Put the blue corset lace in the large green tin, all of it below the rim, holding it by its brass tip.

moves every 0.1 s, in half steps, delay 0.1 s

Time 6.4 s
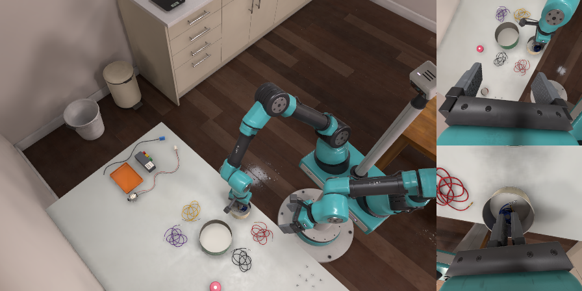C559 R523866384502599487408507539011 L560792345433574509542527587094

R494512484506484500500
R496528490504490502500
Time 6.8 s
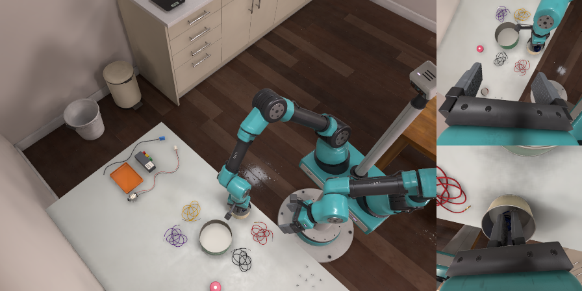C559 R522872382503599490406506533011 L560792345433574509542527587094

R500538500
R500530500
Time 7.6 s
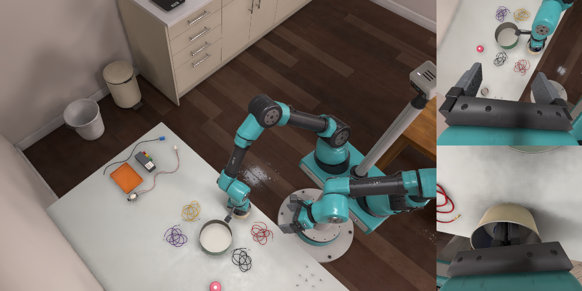C559 R522879382502599490406506534002 L560792345433574509542527587094

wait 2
R500504500
R500496500
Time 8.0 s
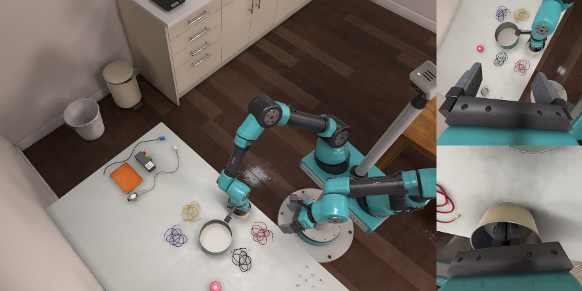C559 R522879382503599490406506534002 L560792345433574509542527587094

R500482500
R501458499
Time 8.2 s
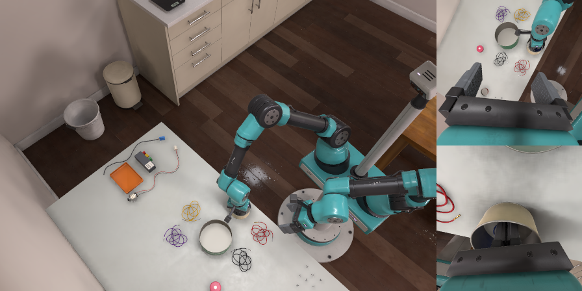C559 R522877382502599490406506534002 L560792345433574509542527587094

R501436499
R500426500
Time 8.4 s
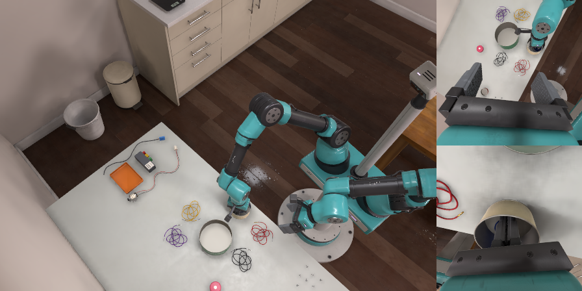C559 R522872382502599490406506534002 L560792345433574509542527587094

R499428501
R500458500
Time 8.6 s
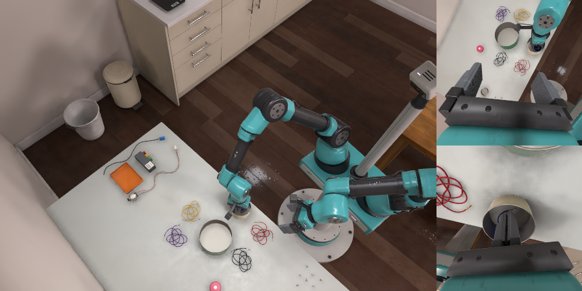C559 R522864382502599490406506534002 L560792345433574509542527587094

R500488500
hold
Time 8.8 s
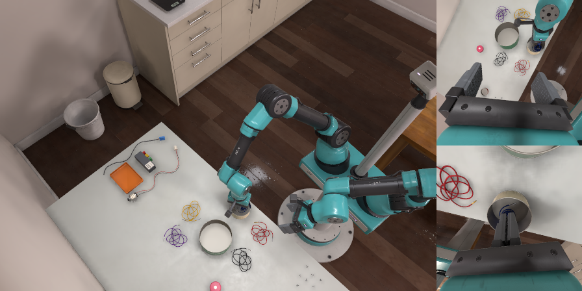C559 R522861382502599490406506534002 L560792345433574509542527587094

R500500500
hold
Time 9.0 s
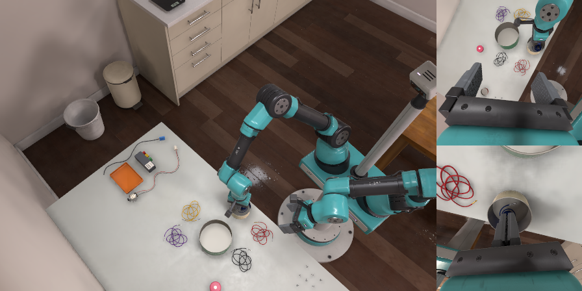C559 R522861382502599490406506534002 L560792345433574509542527587094

hold
hold
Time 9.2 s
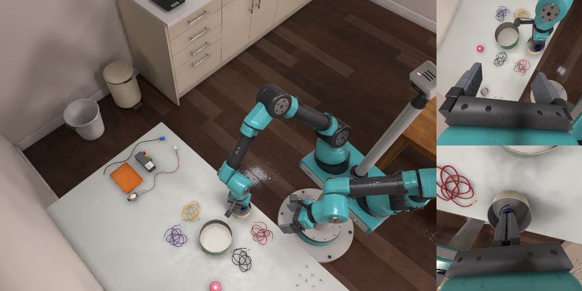C559 R522861382502599490406506534002 L560792345433574509542527587094

R501464499498492507500
R501426499499486514500
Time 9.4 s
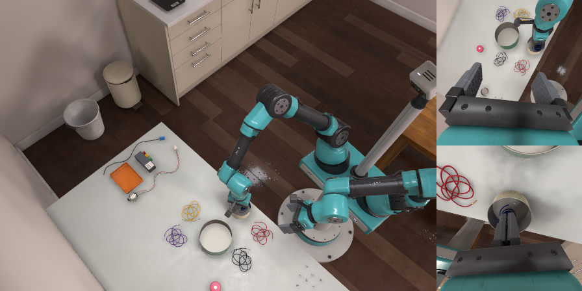C559 R522860382502599490406505533002 L560792345433574509542527587094

R504394499498484518500
R503380497495484521500
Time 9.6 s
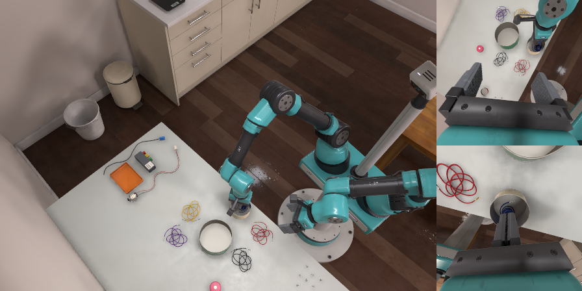C559 R522850382496599489404499527002 L560792345433574509542527587094

R504368499493484522500
R503368500495484524500
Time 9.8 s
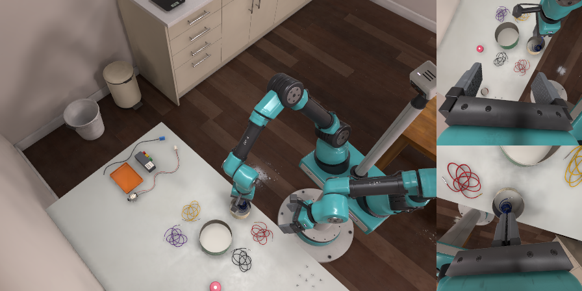C559 R523832382487598485403490520002 L560792345433574509542527587094

R504364499493482525500
R503368497490482525500
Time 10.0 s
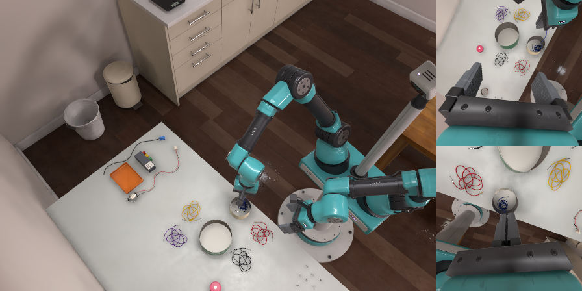C559 R523821382480596483403483515002 L560792345433574509542527587094

R504364499490482525500
R504364499492482526500
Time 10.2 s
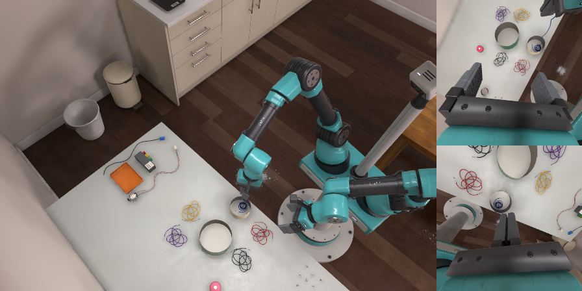C559 R524806381472593478404474509002 L560792345433574509542527587094

R506364500490482528500
R506366500489482529500
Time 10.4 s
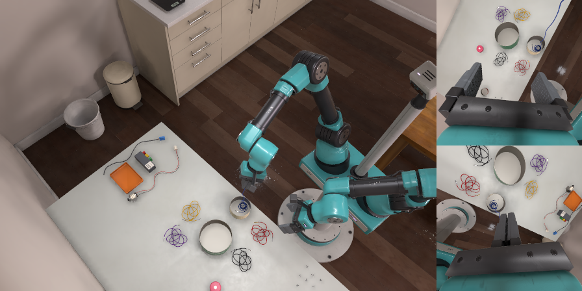C559 R525788381463588471408462502002 L560792345433574509542527587094

R506366500490482531500
R504368499490482531500
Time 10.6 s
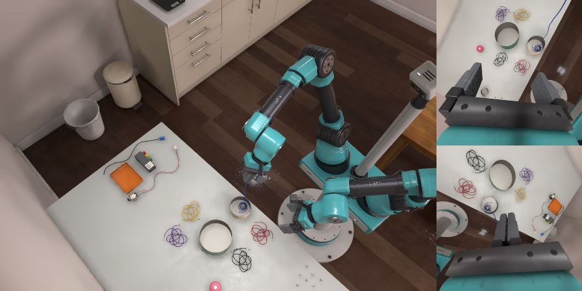C559 R525776381457584466411454499002 L560792345433574509542527587094

R506366500488482532500
R504366502488482532500
